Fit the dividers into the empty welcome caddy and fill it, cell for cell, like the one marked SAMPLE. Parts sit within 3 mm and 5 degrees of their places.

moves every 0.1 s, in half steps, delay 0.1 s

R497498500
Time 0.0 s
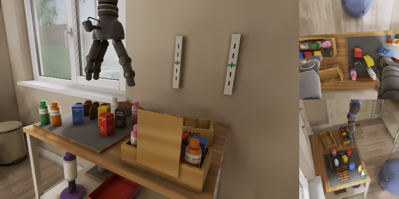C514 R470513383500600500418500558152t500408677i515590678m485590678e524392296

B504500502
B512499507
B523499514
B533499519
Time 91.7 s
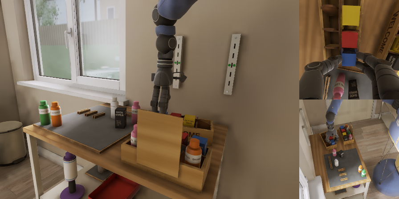C514 R516549409499600501467501406036t500470677i515528678m485529678e553421316

Rt500498500i500503500m500503500
Rt500497500i500504500m500504500
Rt500495500i500506500m500505500
Rt500496500
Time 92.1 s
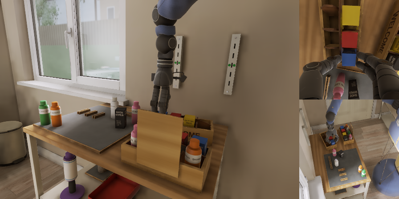C514 R516549409499600501467501406045t500465677i515532678m485533678e553421316

hold
hold
hold
R497484500
R494464500
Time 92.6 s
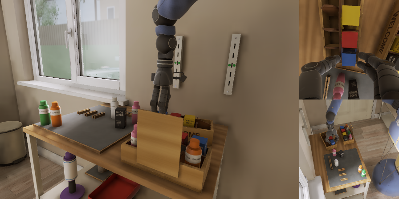C514 R516549409499600501467501406050t500463677i515535678m485535678e553421316

R477448502500496500500
R452442505500492500500e486468514
R426450510500488500500e477468531
R408468513499482499500e471478547
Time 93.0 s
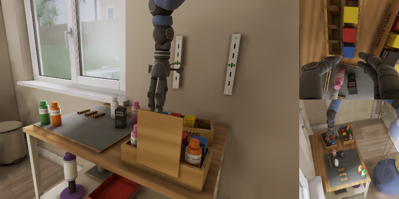C514 R509538410499600501471501404050t500463677i515535678m485535678e550413318

R399484516499480499500e469490557
R396492516500480500500e466494560
R405498513500482500500e466498557
R416498511500484500500e469500549
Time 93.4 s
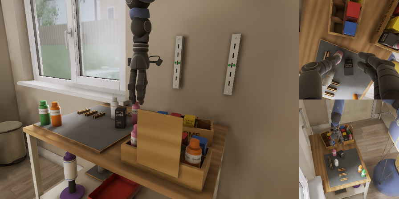C514 R487536414500600501485501401050t500463677i515535678m485535678e542410331

R435498510499488501500
R455502505499494501500
R469504502
R480504500501498501500
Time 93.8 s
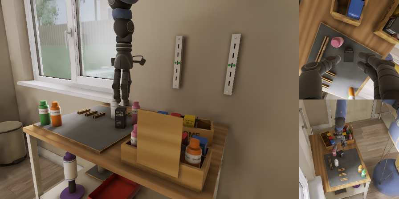C514 R475536416500600500492500400050t500463677i515535678m485535678e538410338

R487502501
R493500501500500500500
R494500500
hold
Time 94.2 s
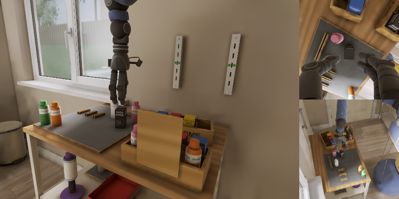C514 R473537416500600501493501400050t500463677i515535678m485535678e537411339

R497500500
hold
hold
hold
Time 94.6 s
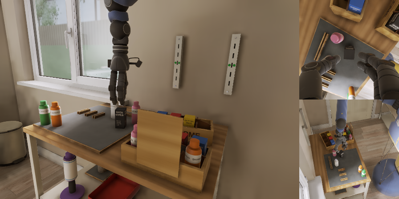C514 R473538416500600500493500400050t500463677i515535678m485535678e537411340

R499516499t500498500i500503500m500503500
R499534499
R499538499t500498500
R499534499
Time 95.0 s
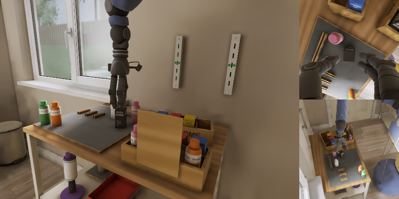C514 R473544416500600500493500400054t500461677i515538678m485538678e538415341

R497524497e498512507
R496516498e500510506
R497508500e500508503
R499506499e501510501
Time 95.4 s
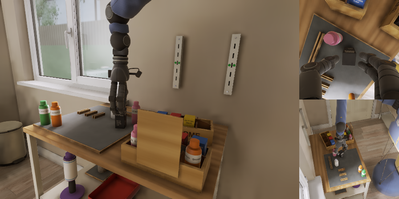C514 R473548416500600500493500400055t500461677i515538678m485538678e537417342

hold
R497498500
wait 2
Rt500505500i500495500m500496500
Rm500495500
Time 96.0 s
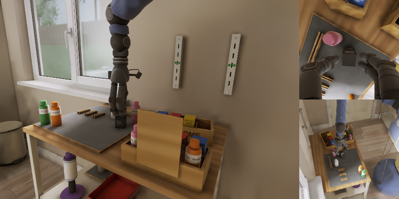C514 R473549416500600500493500400054t500461677i515538678m485538678e537418342

Rt500505500i500494500m500495500
Rt500505500i500494500m500495500
Rt500505500i500495500m500495500
Rt500505500i500495500m500495500
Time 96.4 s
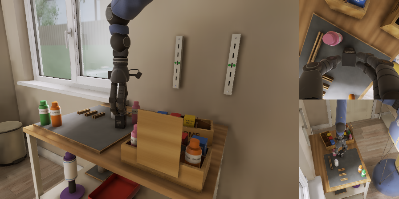C514 R473549416500600500493500400041t500468677i515530678m485531678e537418342

Rt500502500i500494500m500495500
Ri500499500m500499500
Rt500505499i500497499m500498499
Rt500508497i500496498m500496498
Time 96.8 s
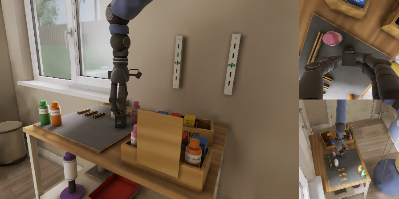C514 R473549416500600500493500400037t500469677i515529679m485529678e537418342

R497494500t500507498
R497474500t500507498i500494498m500495499
R499450499
R499426499501502499500
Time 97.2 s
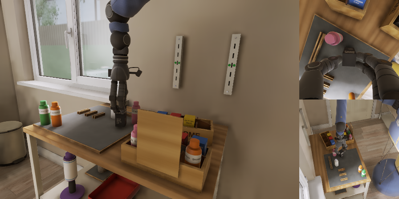C514 R473544416500600501493501400036t500471676i515528678m485529678e538415341

R500410497
R516406496499504499500e504450469
R537414492497506500500e511452456
R565438484499506501500e524470441
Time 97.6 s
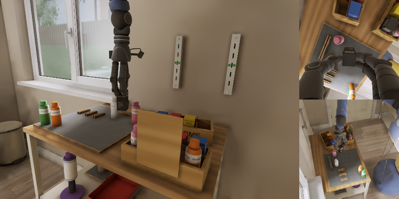C514 R476527415501600501490501400035t500471676i515528678m485529678e538406336

R587462478500508500500e534488434
R598480475499508499500e537502434
R597490477499508499500e535508439
R597496477500508500500e532512441
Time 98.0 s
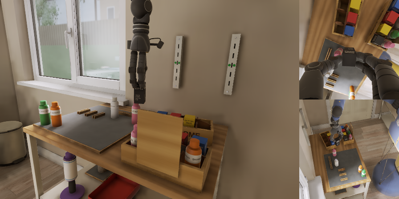C514 R495520410500600501485501401035t500471676i515528678m485529678e544402322

R597494477500508500500e530510441
R595496475499510499500e527510444
R598496475500510497500e522512451
R598496475500508497500e522514451
